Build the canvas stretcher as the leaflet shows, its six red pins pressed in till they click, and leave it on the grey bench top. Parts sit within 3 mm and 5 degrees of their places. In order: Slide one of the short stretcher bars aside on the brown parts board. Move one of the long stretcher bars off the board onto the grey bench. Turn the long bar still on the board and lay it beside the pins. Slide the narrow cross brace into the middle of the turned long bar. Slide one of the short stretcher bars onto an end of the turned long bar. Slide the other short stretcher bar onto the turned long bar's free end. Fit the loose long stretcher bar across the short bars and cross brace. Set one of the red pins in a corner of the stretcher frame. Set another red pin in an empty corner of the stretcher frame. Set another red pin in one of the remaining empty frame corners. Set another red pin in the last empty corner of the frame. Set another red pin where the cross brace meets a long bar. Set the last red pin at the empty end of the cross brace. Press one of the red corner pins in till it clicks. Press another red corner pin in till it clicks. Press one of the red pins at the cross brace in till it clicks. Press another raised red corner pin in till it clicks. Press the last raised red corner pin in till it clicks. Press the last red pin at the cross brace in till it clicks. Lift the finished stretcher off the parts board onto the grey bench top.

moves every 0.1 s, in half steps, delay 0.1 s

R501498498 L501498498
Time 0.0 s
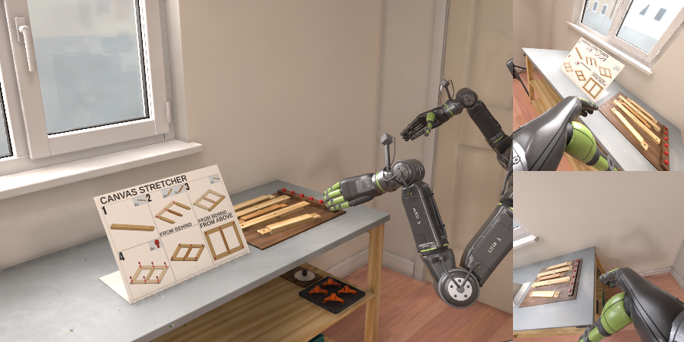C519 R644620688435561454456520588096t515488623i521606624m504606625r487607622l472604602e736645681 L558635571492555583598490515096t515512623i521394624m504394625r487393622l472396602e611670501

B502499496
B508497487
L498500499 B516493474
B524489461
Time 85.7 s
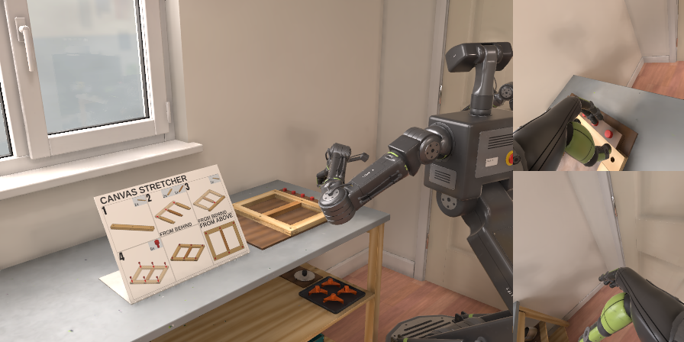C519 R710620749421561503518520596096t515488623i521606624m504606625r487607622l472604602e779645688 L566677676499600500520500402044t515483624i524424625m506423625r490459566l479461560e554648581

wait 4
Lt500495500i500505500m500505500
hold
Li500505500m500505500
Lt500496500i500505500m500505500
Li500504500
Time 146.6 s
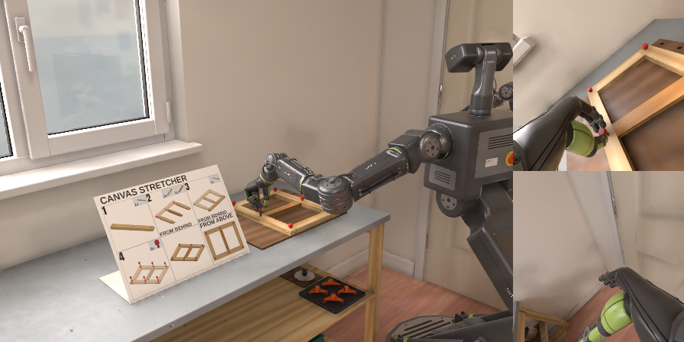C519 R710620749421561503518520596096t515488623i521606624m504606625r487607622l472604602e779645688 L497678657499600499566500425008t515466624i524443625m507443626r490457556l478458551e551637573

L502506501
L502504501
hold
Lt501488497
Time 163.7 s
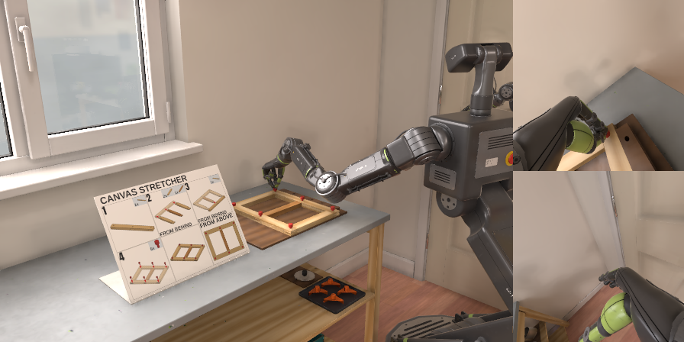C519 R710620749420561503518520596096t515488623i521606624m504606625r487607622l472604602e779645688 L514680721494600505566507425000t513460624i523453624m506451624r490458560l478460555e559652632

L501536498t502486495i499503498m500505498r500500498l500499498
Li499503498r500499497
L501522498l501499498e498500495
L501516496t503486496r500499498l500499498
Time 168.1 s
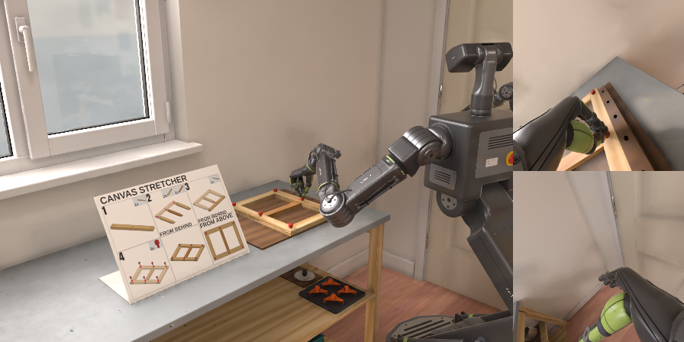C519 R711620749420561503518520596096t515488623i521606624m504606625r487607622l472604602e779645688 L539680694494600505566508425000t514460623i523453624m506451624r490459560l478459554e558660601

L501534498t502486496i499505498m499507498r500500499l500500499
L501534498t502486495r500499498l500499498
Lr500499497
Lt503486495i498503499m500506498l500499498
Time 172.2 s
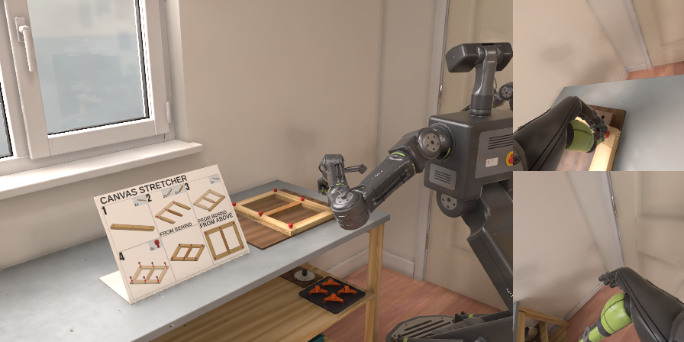C519 R710620748420561503518520596096t515488623i521606624m504606625r487607622l472604602e779645688 L564680666499600507494507400000t515459624i523451625m506450625r490458560l479460555e560645564

L499532497t501491497r500500499
L497530497t502489497i499505498m499506498l500500499
L498530495497500497500t502487496i499505498r500499498l500499498
Lt502486495
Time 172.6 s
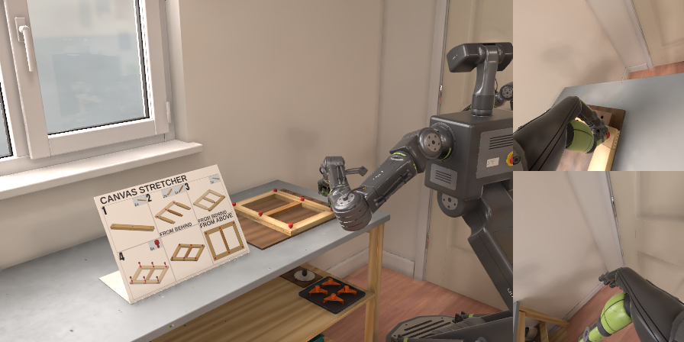C519 R711620748420560503518520596096t515488623i521606624m504606625r487607622l472604602e779645688 L565681666498600508494508401000t514460624i523454624m506453624r490458560l479460554e561646564

L498524495t502485495i498505498m500506498r499499498l500499498
L498518495
L499510497i498505498m500506497r500499498
L499506497
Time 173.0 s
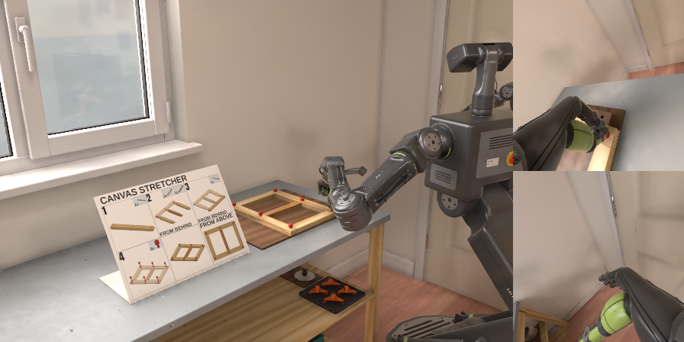C519 R711620749420561503518520596096t515488623i521606624m504606625r487607622l472604602e779645688 L564681666499600508494508401000t514459624i523453624m506453624r490457558l478458552e561646564

L499504497l500500499
hold
hold
L496494494
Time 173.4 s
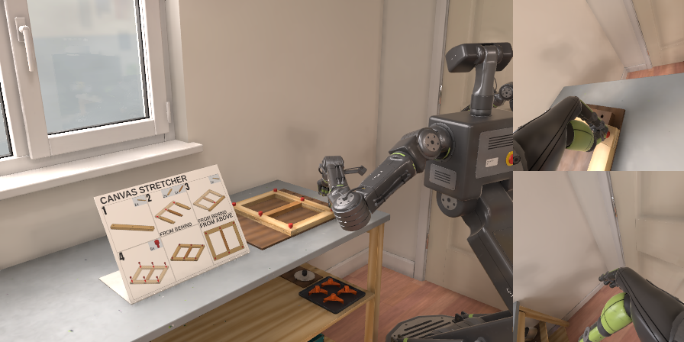C519 R710620748420561503518520596096t515488623i521606624m504606625r487607622l472604602e779645688 L564681665499600507494507400000t515459624i524453625m507452625r490457556l478458551e561646564

L485484488
L461476468t501495498i499500499m499500499r500501501l501500501
L437472446r500502503l501501503
L417480430t501492497i498501499m499502498
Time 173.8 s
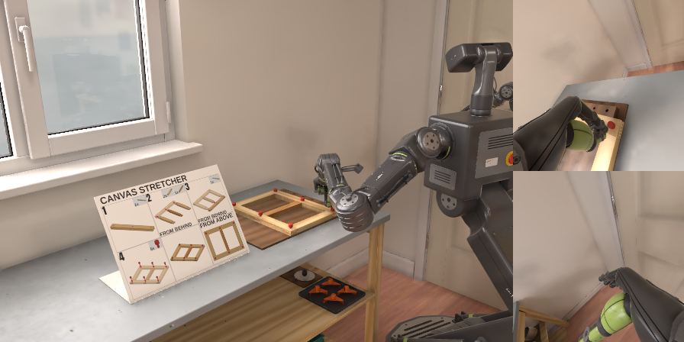C519 R710620749420561503518520596096t515488623i521606624m504606625r487607622l472604602e779645688 L559677660500600507494507400000t515458624i524452625m506451625r490457557l478459552e562645561

L407490424t502486495i498505498m500506497r499500501l500500501
L404498421t502487495m500506497r499499498l500499499
L404500421l500499498
L409504425t501496499i499503499m499502499r500499497l500499498
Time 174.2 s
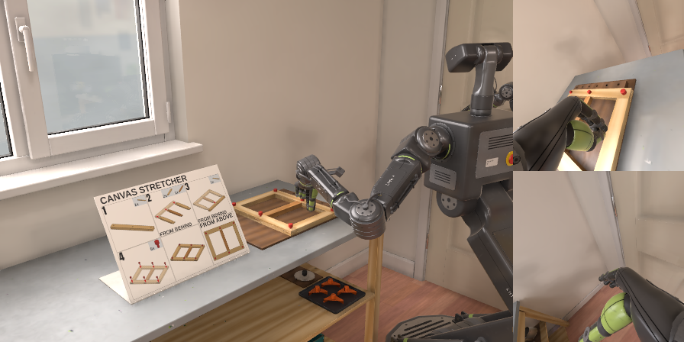C519 R710620748420561503518520596096t515488623i521606624m504606625r487607622l472604602e779645688 L539675643500600508494508400000t515457623i524450625m506451625r490458558l478459553e570648554

L417506430t501499500i500501500m499501500r500500499l500500499
L438508449m499500500r500500501l501501501
L461506468t501498499r500501503l501501502
L480504486l501501502
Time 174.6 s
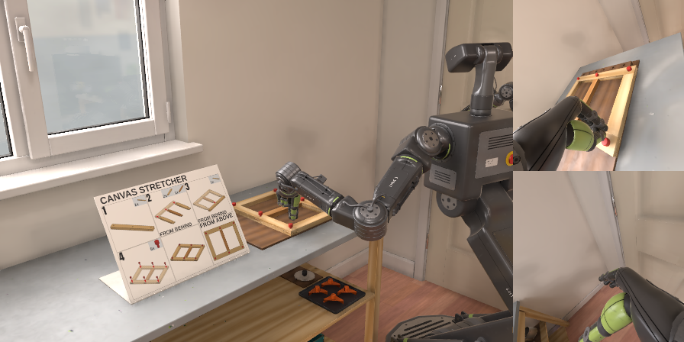C519 R710620748421561503518520596096t515488623i521606624m504606625r487607622l472604602e779645688 L524676630500600508494508400000t515458624i524450626m505450625r490458557l478459552e572648553

Lr500501502l500501502
L499500502499500502500m501501499
L501498503r500500501
hold
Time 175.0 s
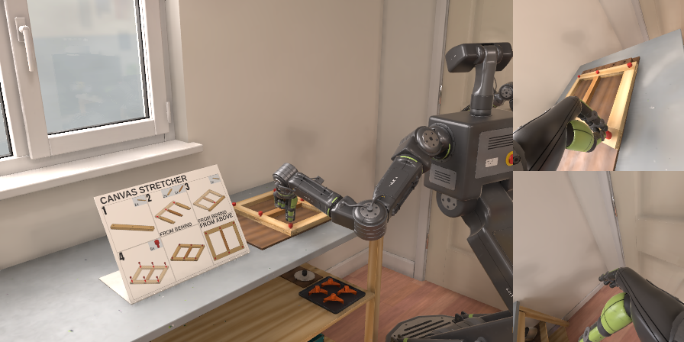C519 R710620748421561503518520596096t515488623i521606624m504606625r487607622l472604602e779645688 L523677628499600507494507400000t515458624i524450626m506450625r490459560l478460554e571648553

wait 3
Lm500502500
L501500503t500497499i499502499
hold
hold
Lt501497499
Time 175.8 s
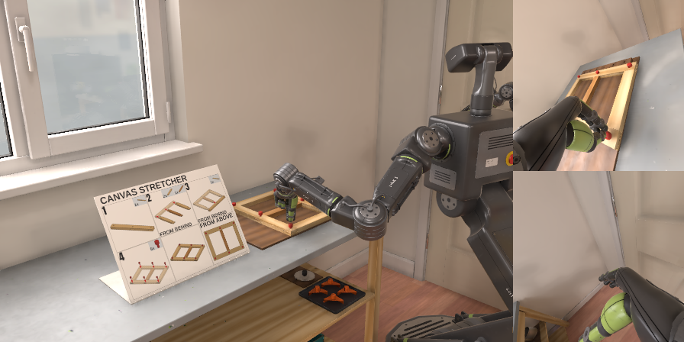C519 R710620748421561503518520596096t515488623i521606624m504606625r487607622l472604602e779645688 L523677629499600507494507400000t515458624i524450625m506450625r490459560l478460555e571648553

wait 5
L497504501
L497512501
L498518499
L498522499m499501499
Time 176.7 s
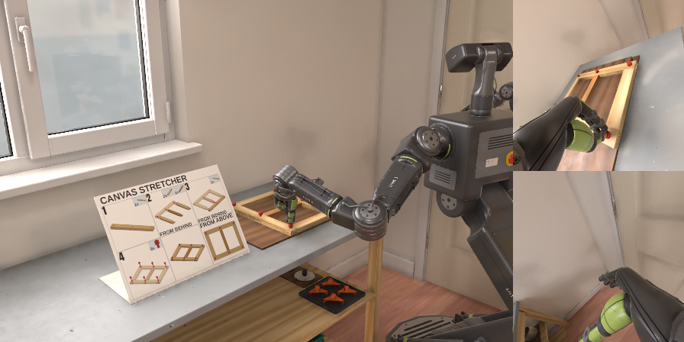C519 R710620748421561503518520596096t515488623i521606624m504606625r487607622l472604602e779645688 L522678629499600507494507400000t515458624i524450625m506450625r490459560l478460555e572648553

L500526500t501496498m499502498
L501534498t501491497i498505498m499504498
L499536497t501488496i498507497m500506497r500499498l501499498
L498530499r500499497
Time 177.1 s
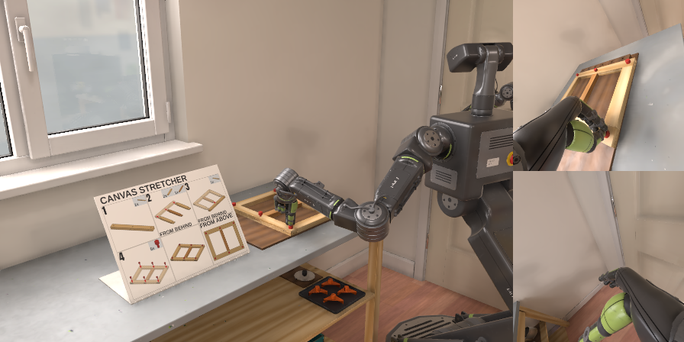C519 R711620748420560503518520596096t515488623i521606624m504606625r487607622l472604602e779645688 L522680628498600508494508400000t515456622i524450625m506450624r490458560l478460555e572649553

L499530497
L499530497497500497500i497510497m499509497r500499498l500499498
L500524500r500499498
L501518498i497507497m499506497
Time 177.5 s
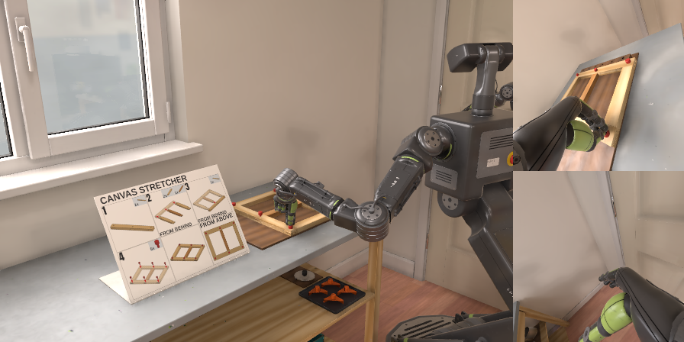C519 R711620748420560503518520596096t515488623i521606624m504606625r487607622l472604602e779645688 L522680628498600508494508400000t515455623i525451625m506451625r490457557l478459552e572649553

L499512497
L499506497
Li497507497m500507497
Li497510497m500508497
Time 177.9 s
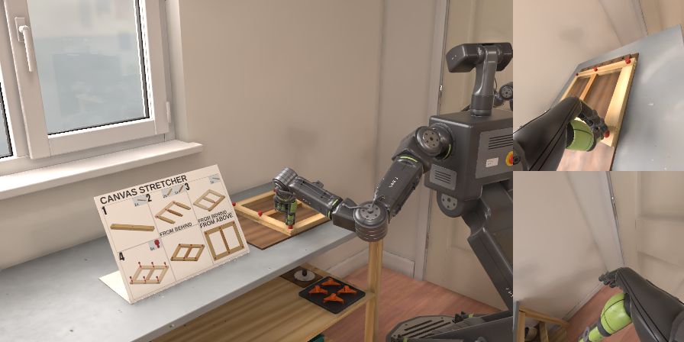C519 R710620748421561503518520596096t515488623i521606624m504606625r487607622l472604602e779645688 L522680628499600507494507400000t515455623i524450625m505451625r490457556l478458551e572649553

hold
Li498507497m499505497
L500504500i497505497
L497496503
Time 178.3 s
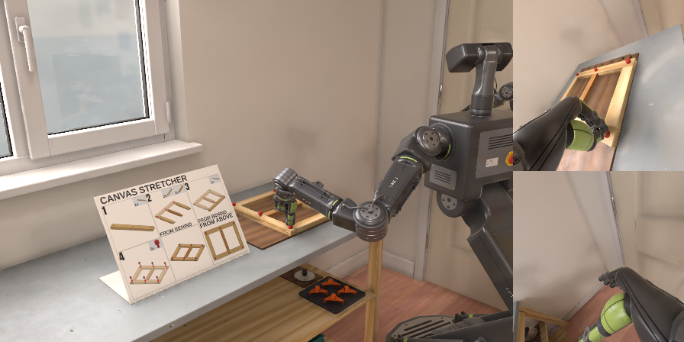C519 R711620748420561503518520596096t515488623i521606624m504606625r487607622l472604602e779645688 L522680628499600507494507400000t515455623i525451625m506452625r490457556l478458551e572649553

L489486511m500505497
L472476534
L455472558i498507498e441460537
L438478579e426444553
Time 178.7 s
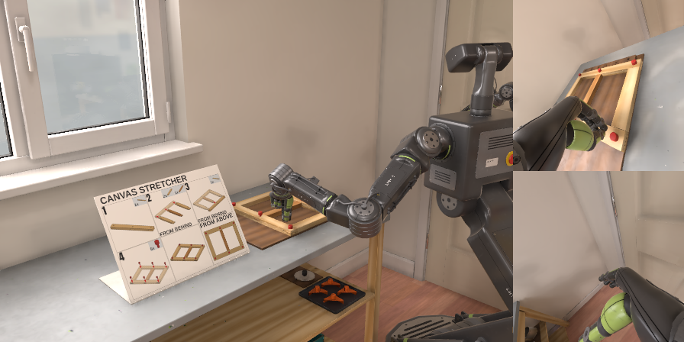C519 R710620748421561503518520596096t515488623i521606624m504606625r487607622l472604602e779645688 L518677633500600507494507400000t515455623i524449625m506451625r490457556l478458551e568647555

L431490585e425436563
L441498570i498507497e442444557
L457502552e460452545
L466504545t500497499i499503498m500502499r500499498l500499498
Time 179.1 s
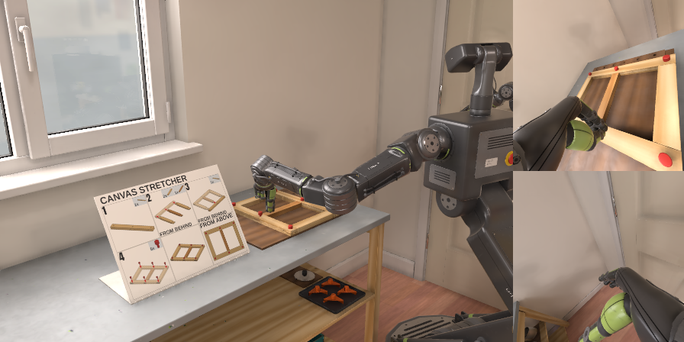C519 R710620749421561503518520596096t515488623i521606624m504606625r487607622l472604602e779645688 L504676650500600506494506400000t515455623i524450625m506451625r490457556l478458551e551632569

L468504539t501500500i499501500m500500499r499500500l501500500
L470504534t501500500m500500499r500501502l501501502
L477504526m500500499r500502504l501502504
L490502515t500500499i500503499m500501500
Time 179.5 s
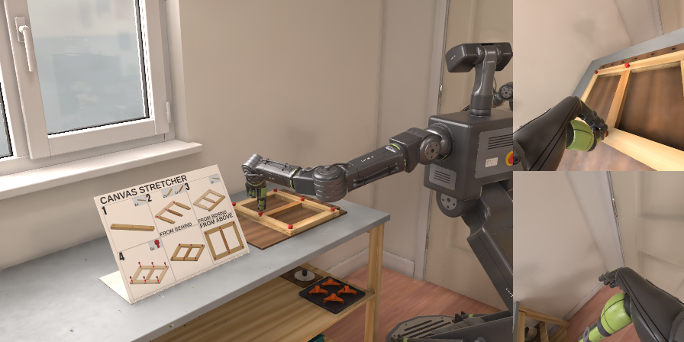C519 R710620749421561503518520596096t515488623i521606624m504606625r487607622l472604602e779645688 L497677656500600507494507400000t516456623i524449626m506450625r490458558l479459552e547630578

Lr500501502
Li500502499l500500501
Lr500500501
hold
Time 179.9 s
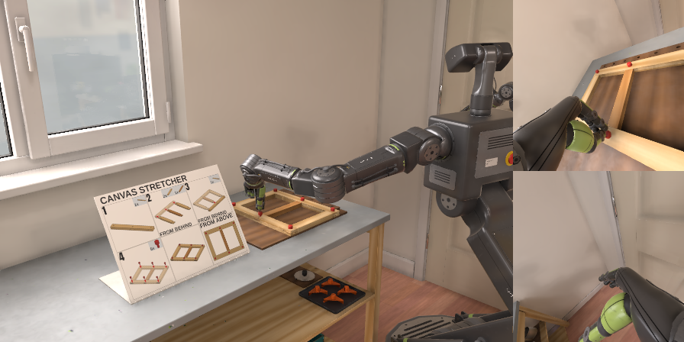C519 R710620749421561503518520596096t515488623i521606624m504606625r487607622l472604602e779645688 L497677657500600507494507400000t516457623i524450626m506450625r490459560l478460554e547631579

hold
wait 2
L503498499
hold
hold
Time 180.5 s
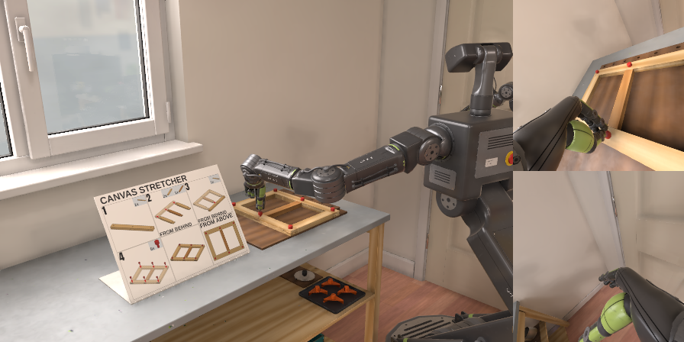C519 R710620749421561503518520596096t515488623i521606624m504606625r487607622l472604602e779645688 L497677657499600507494507400000t516457623i524449626m506450625r490458560l478460554e547630579

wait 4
L500504500
L500512500
L500522500
L500526500
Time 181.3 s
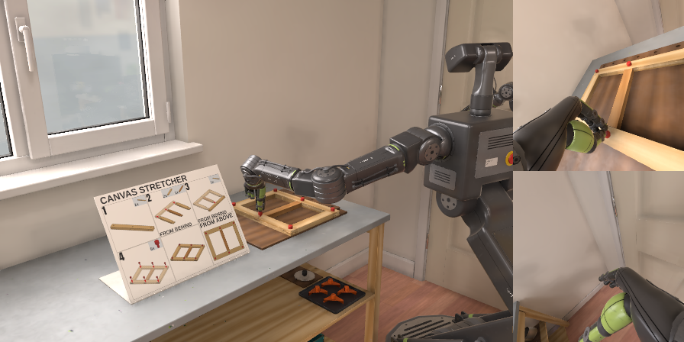C519 R710620749421561503518520596096t515488623i521606624m504606625r487607622l472604602e779645688 L497679657499600507494507400000t516457623i524449626m506450625r490458560l478460554e547632579

L502530501t500497499i499503499m500501499l501500501
L503536499t501492498i498506498m500503499l501500500e501510503
L501538498t501489497i497507497m500505498r500500498l500499498
hold
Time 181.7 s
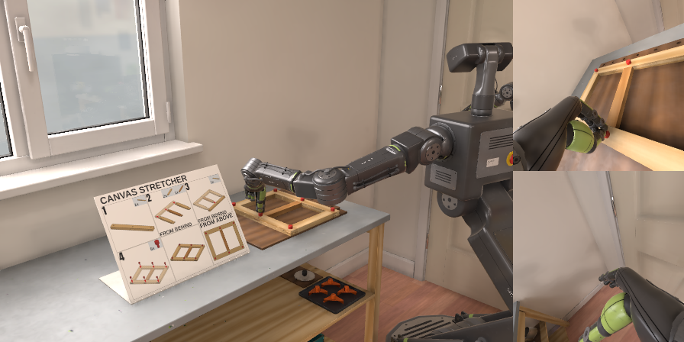C519 R711620748420560503518520596096t515488623i521606624m504606625r487607622l472604602e779645688 L497681657499600508494508400000t516456622i525449626m506451624r490458560l479460555e547633579

L501524498r500499497
L501520498i498508497l500499498
L500512500r500499498
L500504500
